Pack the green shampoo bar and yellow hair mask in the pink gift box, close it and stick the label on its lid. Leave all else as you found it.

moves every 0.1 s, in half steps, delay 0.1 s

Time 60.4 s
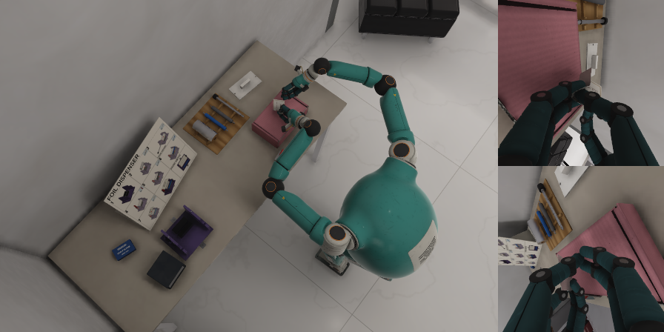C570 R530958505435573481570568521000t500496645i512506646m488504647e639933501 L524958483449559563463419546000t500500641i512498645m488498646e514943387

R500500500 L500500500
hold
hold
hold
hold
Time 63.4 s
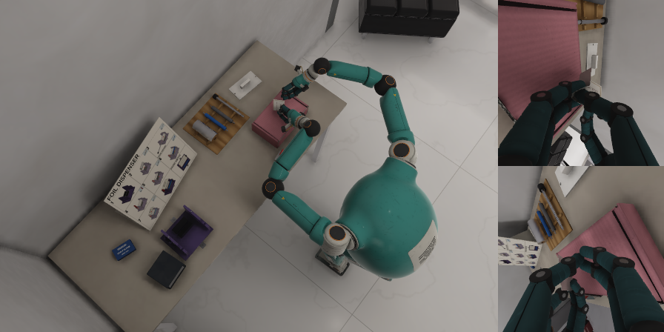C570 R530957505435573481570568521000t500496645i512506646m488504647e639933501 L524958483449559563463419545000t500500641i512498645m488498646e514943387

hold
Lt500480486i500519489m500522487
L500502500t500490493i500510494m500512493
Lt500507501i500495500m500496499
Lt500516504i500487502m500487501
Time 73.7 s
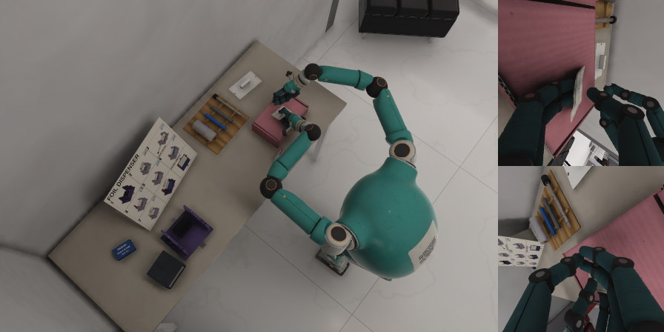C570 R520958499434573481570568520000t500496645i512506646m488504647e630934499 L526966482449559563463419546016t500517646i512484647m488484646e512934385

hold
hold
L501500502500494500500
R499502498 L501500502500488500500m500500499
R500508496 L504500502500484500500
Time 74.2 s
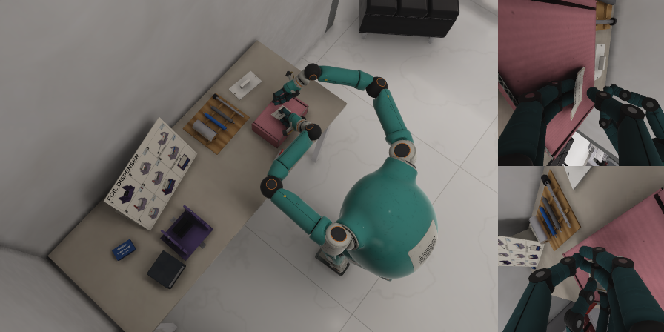C570 R520958499434573481570568520000t500496645i512506646m488504647e630934499 L526966482448559561462419545016t500517646i512484647m488484647e512934385

R500514493 L504500502500482500500
R500522488 L503500501500486500500
R499528484 L501500502500490500500
R498530482
R500528486
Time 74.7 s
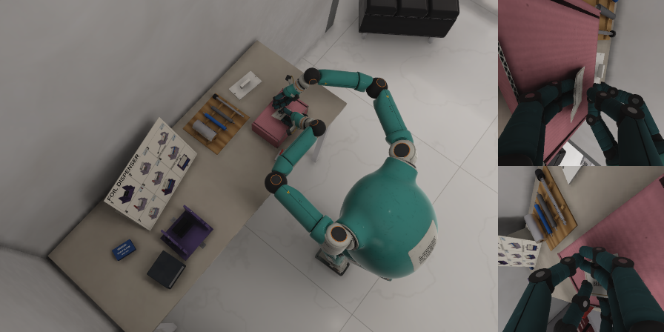C570 R520964496435573481570568521000t500496645i512506646m488504647e630936499 L526966482440559554456419540016t500517646i512484647m488484646e517934390

R501526487
R502520492
R501514494
R500512496t500502499 Lm500501500
R500512496
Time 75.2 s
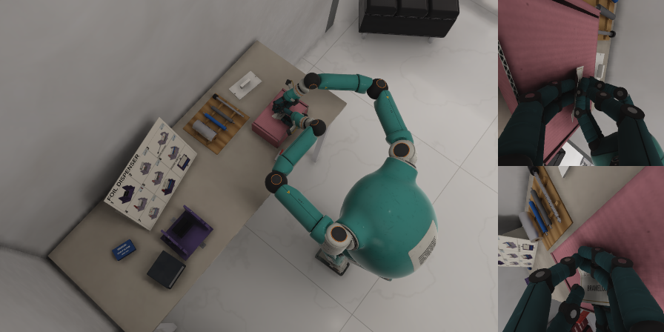C570 R520968493434573481570568521000t500495645i512504645m488503647e631938500 L526966482440559554456419540016t500517646i512484647m488483646e517934390

Ri500502500
Lm500501500
hold
Ri500502501 L500500500
hold
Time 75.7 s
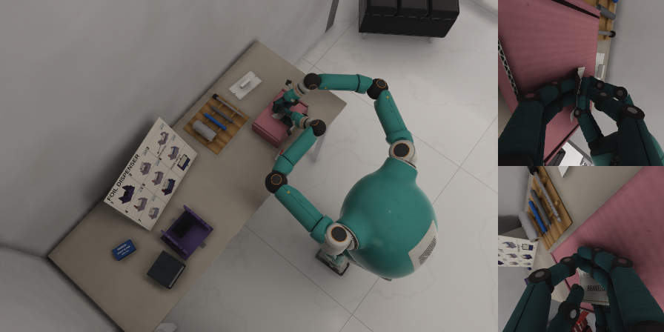C570 R520968493434573482570568521000t500495645i512503645m488503646e631938500 L526966482440559554456419540016t500517646i512484647m488484647e517934390

hold
L500500500
R499512498 L501500497
L504502495
L506502494
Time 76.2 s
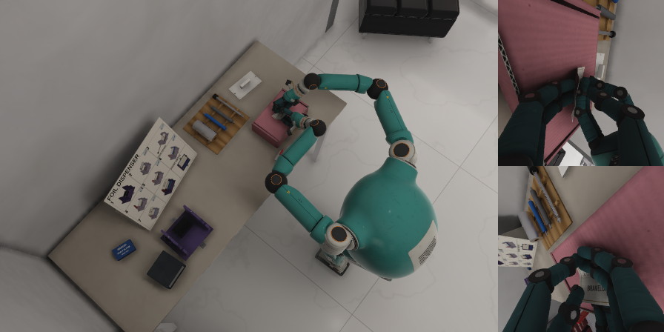C570 R520968493434573481570568521000t500495645i512503645m488503646e631938499 L527966482440559554456419540016t500517646i512484647m488484647e517934390

L506500491
L509500487
L511500484
L513498482
L512498485
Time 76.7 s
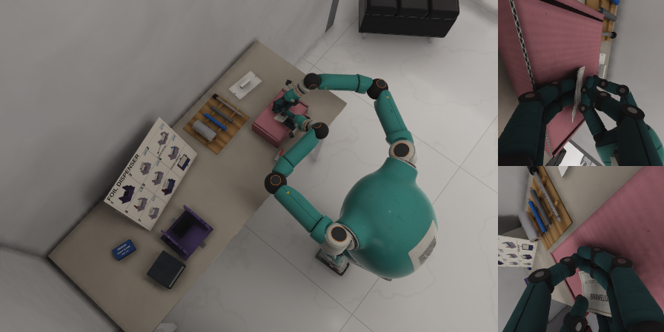C570 R520968493434573482570568521000t500495645i512503645m488503646e631938499 L529966479440559555456419540016t500517646i512484647m488484647e516934390

L508500490
L504500495
hold
hold
hold
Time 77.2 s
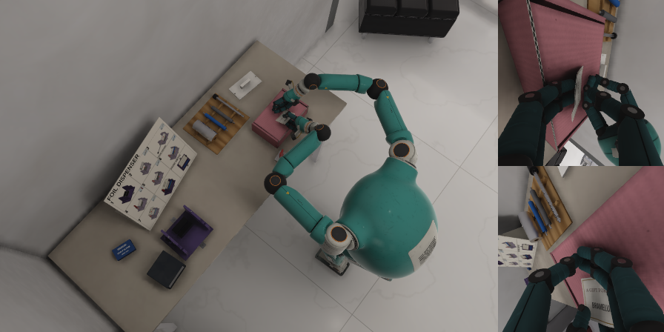C570 R520968493434573482570568521000t500495645i512503645m488503646e631938499 L531965477440559555456419540016t500517646i512484647m488484647e516934389

hold
Rt500502499
Ri500503501 L498502501
hold
L498502501
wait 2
R498504501
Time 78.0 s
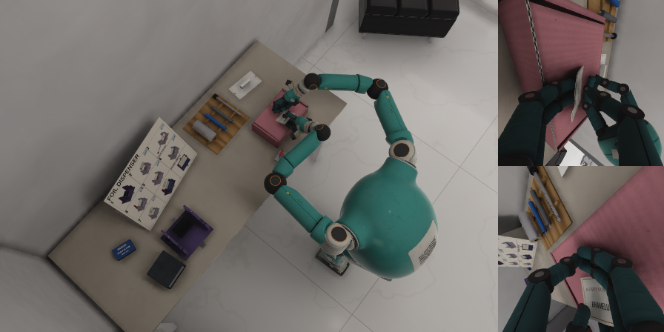C570 R520968493434573482570568521000t500495645i512503645m488503646e631938500 L531966477440559555456419540016t500517646i512484647m488484647e516934389

R499494506
R500478514 L500496500500504500500
R498464520i500501500 L499492498500508500500
R498458520 L496488498500514500500e485486484
R499464517t500502499 L496486500500518500500
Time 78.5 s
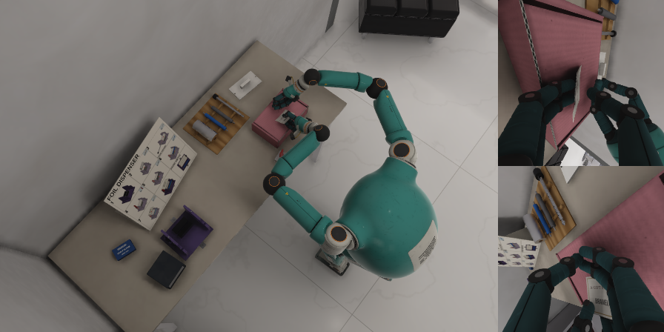C570 R520963496434573481570568521000t500495645i512505646m488503646e631937499 L531964477443559557458419541016t500517646i512484647m488484647e515934388

R500476512 L492486505500516500500
R500488507 L486490511500512500500m500499500
R500494504 L480494520
L477500524
R500500500 L482504521
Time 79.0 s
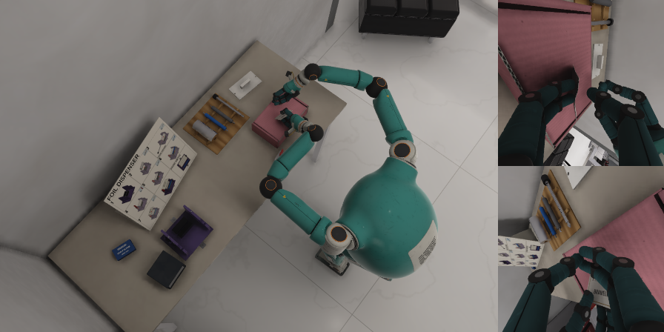C570 R520958499435573481570568520000t500495645i512505646m488503646e629934499 L527962480449559563463419546016t500517646i512484647m488484647e512931384

L487508518
L495514508
L503518501
L505516497m500501500
L505510497
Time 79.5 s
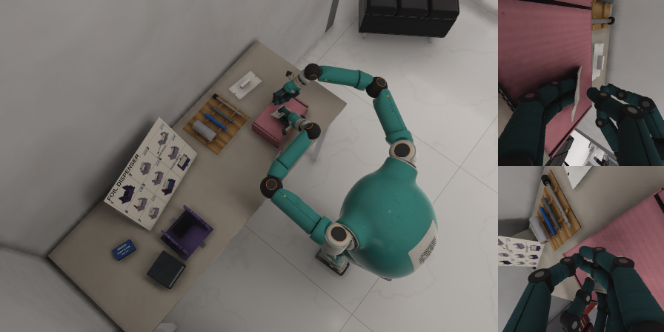C570 R520958499434573481570568520000t500495645i512505646m488503646e630934499 L525965483449559563463419546016t500517646i512484647m488484647e512933385

hold
L500502500
hold
hold
L500500500500496500500
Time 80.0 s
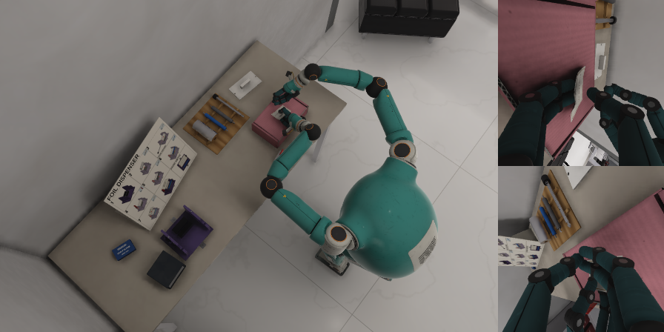C570 R520958499434573481570568520000t500495645i512505646m488503646e630934499 L526966482449559563463419546016t500517646i512484647m488484647e512934385

R500502500 L503500501500490500500
R501508497 L504500502500484500500m500499500
R500514493 L504500502500482500500
R500522488 L503500501500486500500
R499528484 L501500502500490500500
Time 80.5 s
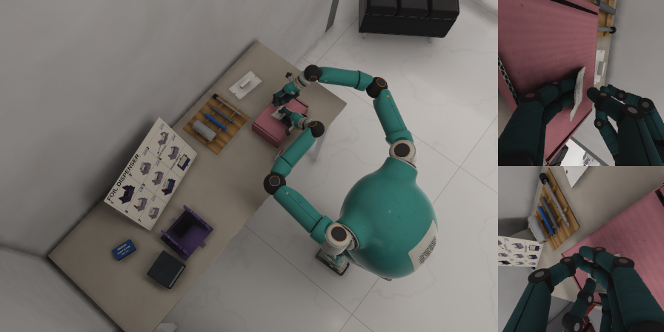C570 R520960498434573481570568520000t500495645i512505646m488503646e630935499 L526966482442559556458419541016t500517646i512484647m488484647e516934389

R498530482
R499528484
R501526487
R501520490
R501514494
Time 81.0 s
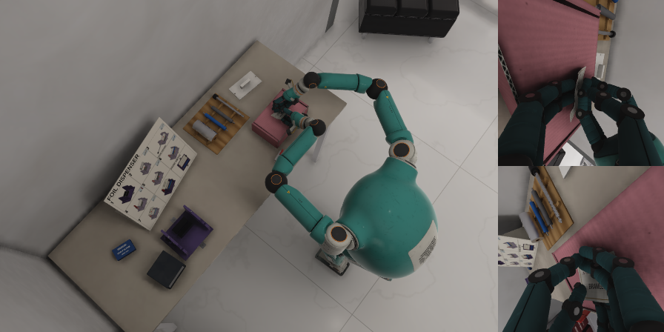C570 R520968494434573481570568521000t500495645i512505645m488503646e631938499 L526966483440559554456419540016t500517646i512484647m488484647e517934390

R501512497
R501512497 Lm500501499
hold
hold
hold
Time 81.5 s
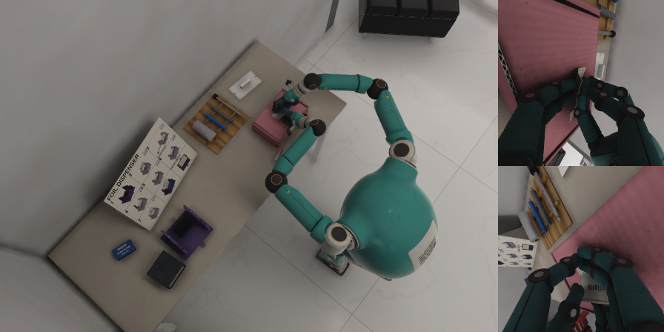C570 R520968493434573481570568521000t500495645i512503645m488503646e631938499 L526966483440559555456419540016t500517646i512484647m488484646e517934390

Lm500501500
L501500497
L502500496
L504500495
L506500494
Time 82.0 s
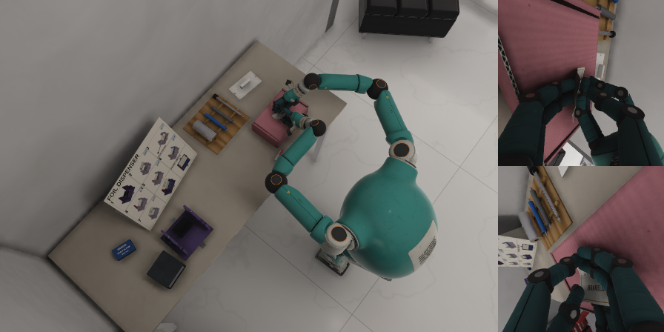C570 R520968493434573482570568521000t500495645i512503645m488503646e631938499 L527966482440559555456419540016t500517646i512484647m488484647e517934390

L506500491
L509500487
L512500485
L515498483
L512498485m500501500
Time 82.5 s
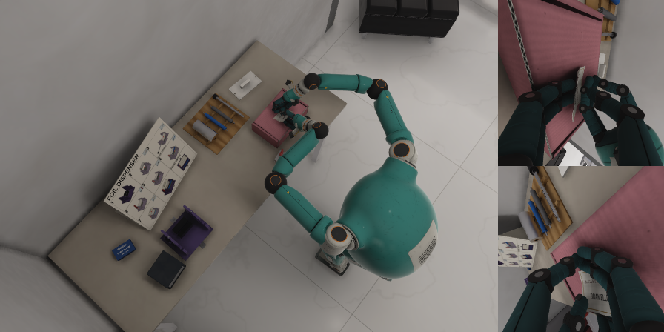C570 R520968493434573482570568521000t500495645i512503645m488503646e631938499 L529966479440559555456419540016t500517646i512484647m488484646e517934390

L507500488m500501500
hold
hold
L500500500
L500500500
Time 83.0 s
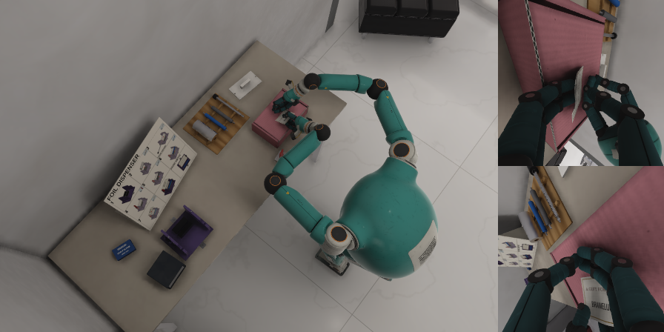C570 R520968493434573482570568521000t500495645i512503644m488503646e631938499 L531966477440559555456419540016t500517646i512484647m488485646e516934389

hold
Lm500499501
R497506499
R499498503
R499486510 L498498501500502500500
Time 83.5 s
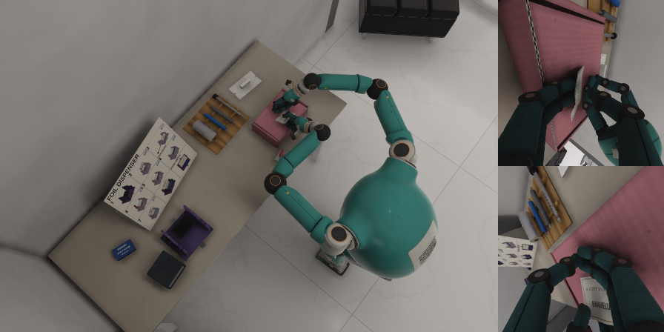C570 R520968493435573481570568521000t500495645i512503645m488503646e631938499 L531966477440559555456419540016t500517646i512484647m488484647e516934389

R500470519 L500496500500506500500
R498458520 L499490498500510500500m500500499
R500460519 L498486497500516500500
R500470514 L494486502500518500500e479484478
R499482510e500486500 L487490509500514500500
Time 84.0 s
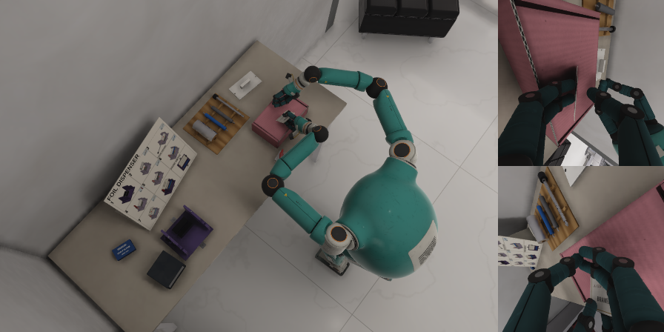C570 R520960498435573481570568520000t500495645i512505645m488503646e630935499 L531963477446559560460419543016t500517646i512484647m488484646e514933387

R499492506 L482492516500508500500
L479494523500504500500
L480502525
L484506520
L490512511
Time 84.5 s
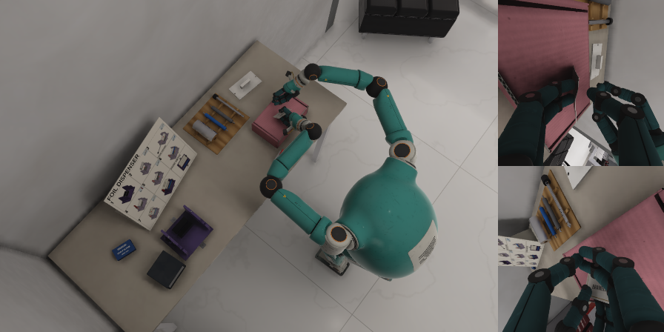C570 R520959499435573481570568520000t500495645i512505645m488503646e630933499 L526962482449559563463419546016t500517646i512484647m488484646e512931385

L499516503
L504516500
L505514497
hold
L502504499m500500501
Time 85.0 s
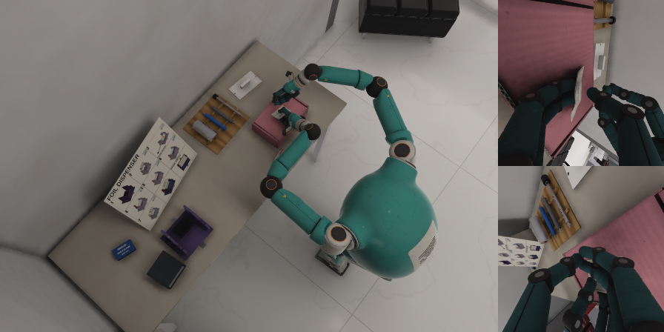C570 R520959499434573481570568520000t500495645i512505645m488503646e630933499 L526966482449559563463419546016t500517646i512484647m488484646e512933385

hold
hold
hold
hold
R504500500 L500500500500496500500
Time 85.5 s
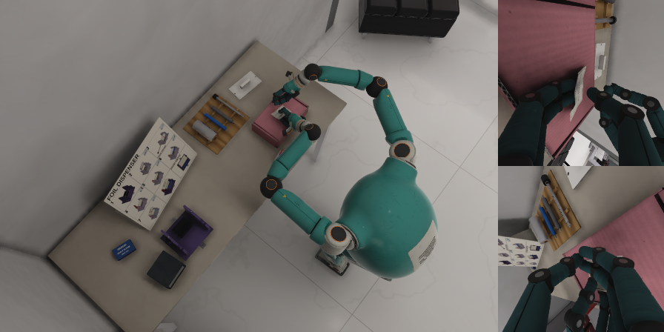C570 R520959499434573481570568520000t500495645i512505645m488503646e630933499 L526966482449559563463419546016t500517646i512484647m488484647e512934385

R506504498 L501500502500490500500m500500499
R510508496 L502500503500482500500
R513512494 L502502506500476500500
R513516491 L500502504500478500500
R509522487 L502500503500486500500m500499500
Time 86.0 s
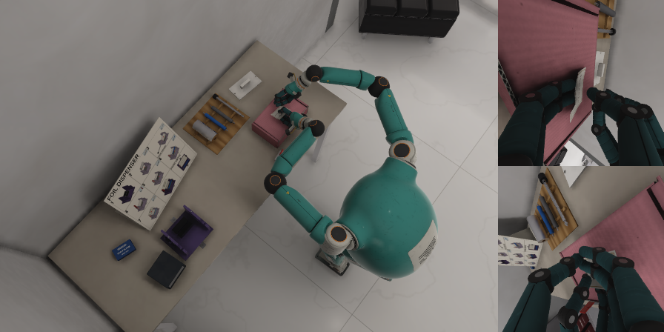C570 R522960497434573481570568521000t500495645i512505645m488503646e632934500 L526966483441559555457419540015t500517646i512485646m488484646e516934390

R505524485 L501500502500492500500
R503524486
R501524490
R500522493
R500518493
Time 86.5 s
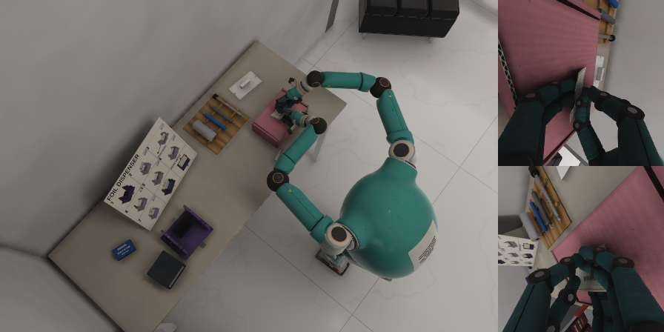C570 R523967494434573481570568521000t500495645i512505645m488503646e634937500 L526966483438559552455419538016t500517646i512484646m488484646e519934392

R500518496 Lm500499501
R501516497
R500516496
R500516496
Rm500501500 Lm500501499
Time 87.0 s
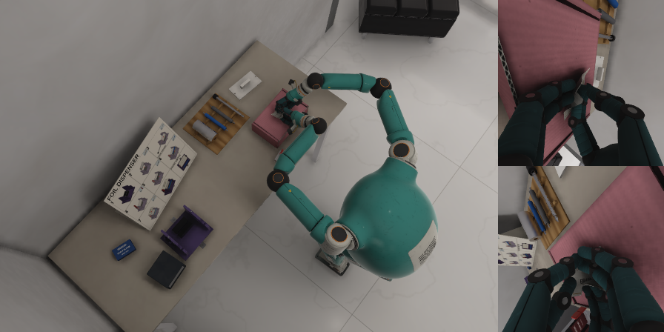C570 R524968494434573482570568521000t500494645i512503645m488501646e635938500 L526966483438559552455419538016t500517646i512484646m488483647e519934392

Rt500502499
hold
hold
Lm500501499
hold
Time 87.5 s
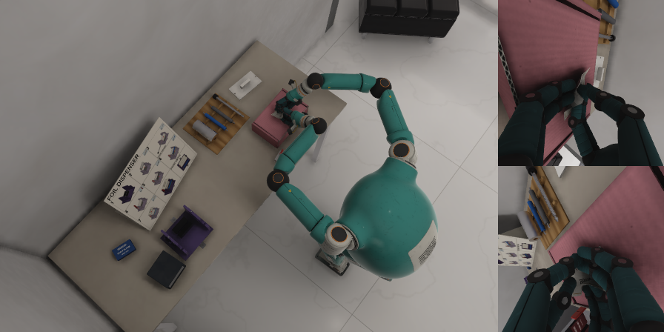C570 R524968493434573482570568521000t500494645i512503645m488501645e635938500 L526966483438559552454419538016t500517646i512484646m488483647e519934392

L500500500
Rm500502501 L501500497m500502499
Rt500502499 L504500495
L507500493
L510500489
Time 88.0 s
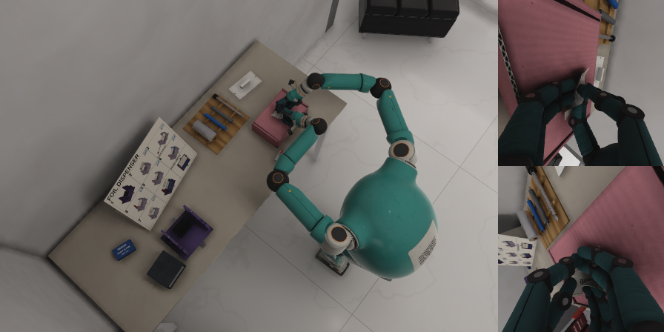C570 R524968493434573481570568521000t500494645i512503645m488501646e635938500 L526966482438559552455419538016t500517646i512484646m488484647e519934392

Rm500503500 L512498485
L516498480e494488494
L514498481m500499500e494482494
L509500485e499482498
Rt500501499 L505500490e499484498
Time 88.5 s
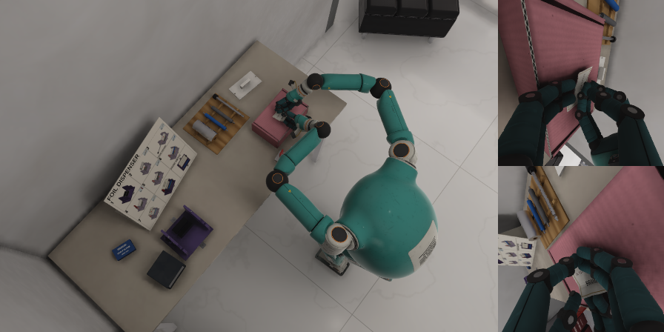C570 R524969493434573481570568521000t500494645i512502644m488502645e635938500 L530966478438559552455419538015t500517646i512484647m488485646e518932391

L504500495e499486498
Le500498500
Rt500502499m500501501
hold
L497502499
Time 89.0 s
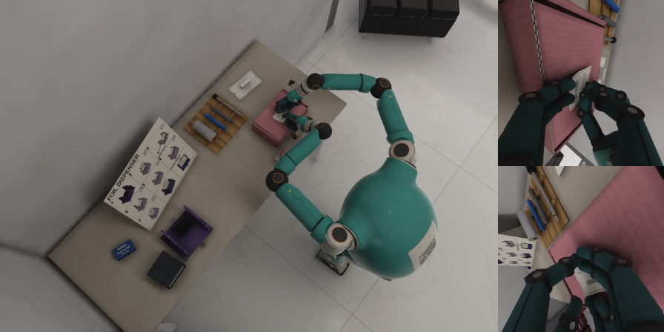C570 R524969493434573481570568521000t500494645i512502644m488502645e635938500 L531965477438559552455419538016t500517646i512484647m488484646e518930391

L491502489500504500500
R501512502 L482500476500510500500
R503512501 L470498457500516500500
R503512498m500501500 L464498444500520500500
R500510493 L464502444500520500500
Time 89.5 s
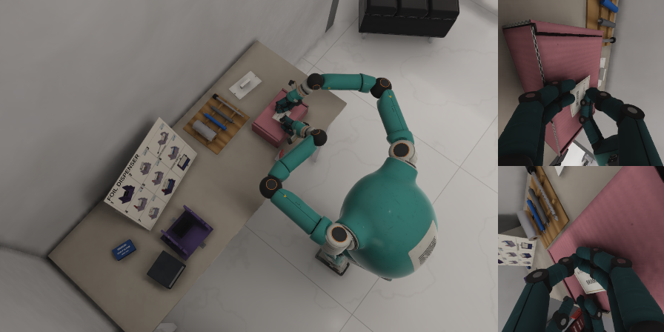C570 R524969493434573481570568521000t500493645i512501644m488502646e635938500 L527965470442559557458419541016t500517646i512484647m488484646e511930384

R496510486 L471504454500516500500
R488510477 L483506473500510500500
R479510471 L491508487
R475512468 L497512495m500499501
R474512467 L497514499497500499500
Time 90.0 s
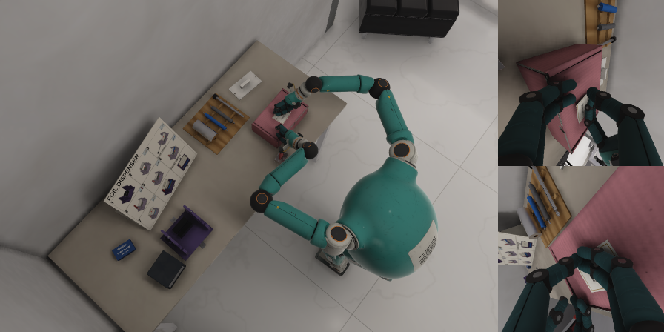C570 R521968489434573482570568521000t500494644i512503644m488501645e633937500 L522966462449558563463419545014t500517646i512486646m488486646e502930370

R481512467m500501501 L498514501i500497501
R491512468 L496514500i500495501m500495502
R508510476 L496514500m500494502
R521510484 Li500493502m500493502
R525510498 L496514500i500492502m500492502
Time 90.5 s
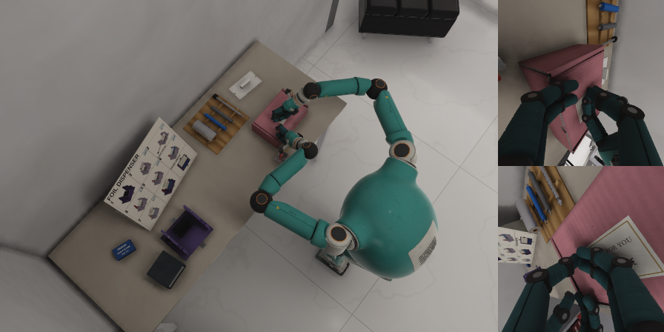C570 R520969481434573481570568521000t500494644i512502644m488502646e630938499 L522966462449559563463419546012t500517646i512488645m488488646e502931370

R527510513 Li500491502
R528510525 Li500491502m500491502
R527508530 Lt500503500i500486502m500487502
R525504532t500495500i500509502m500507501 L496510500t500512500i500476502m500477502
R523498528t500484501i500519503m500518501 L496504498i500473501m500474501e500492500
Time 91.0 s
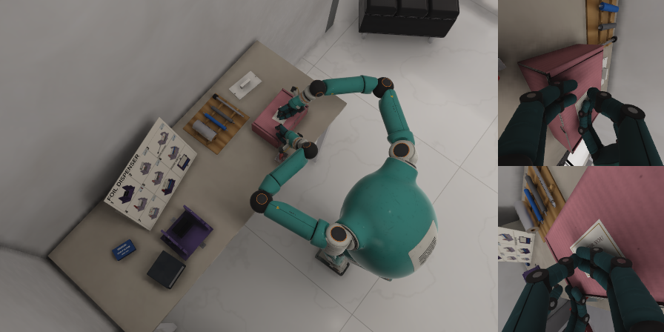C570 R527969485434573481570568521000t500493645i512502644m488502646e637937501 L522966462449559563463419545016t500519646i512486646m488486646e502931370

R523482521t500477501i500521503m500519501 L500492488i500474501m500475500
R527466513t500481500i500524502m500522500 L502480477i500478500m500479500
R542450506503498501500i500519501m500517500 L505460463i500482500m500485500
R560438505506498501500t500497500i500508500m500509500 L509442451498502504500i500493500m500494500
R577442510512494504500i500502500m500503500e580456499 L511444443493506504500i500509500m500509500
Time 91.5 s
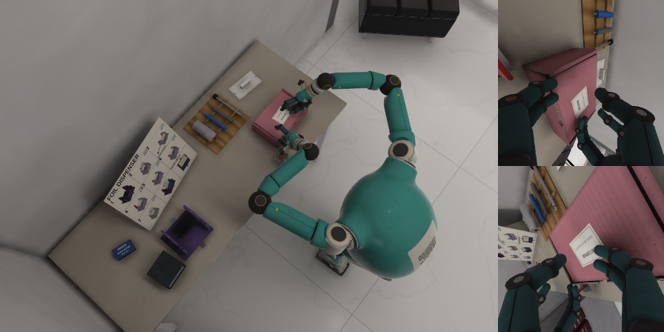C570 R535960489434573482570568522041t500470645i512529647m488527646e645934502 L522959456449559562463420546054t500529646i512458647m488458647e501926367

R587452513518488505500i500499500 L510456441490510506500i500514500m500513500
R592464517524484508500 L508468445487512509500m500512500e494462464
R596470520527482509500i500499500 L507474448484512508500i500507500e495464465
R597472519528482511500t500501500m500499500 L507478451482514509500e498466468
R598472520530482509500 L507478451482514509500
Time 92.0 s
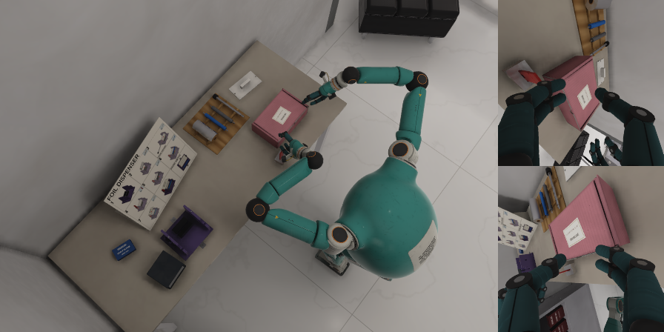C570 R560949493431572489561566544042t500470645i512528647m488529646e669922498 L525948441452563561473423558041t500529646i512471647m488471647e498916357

R592474517529484508500 L508480452484512508500
R585472517527484509500 L507478455485512507500
R565482513519488507500 L505486466487510506500
R543488511512492504500 L503490479490506504500
R520496506 L501496490
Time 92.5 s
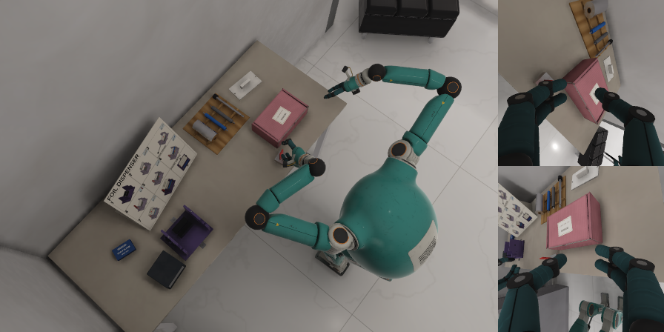C570 R581942497427568496550557565040t500471645i512528647m488528646e694905482 L527943430454568557486430570040t500529646i512472647m488472647e497910349

R507500503502498499500
hold
hold
hold
hold
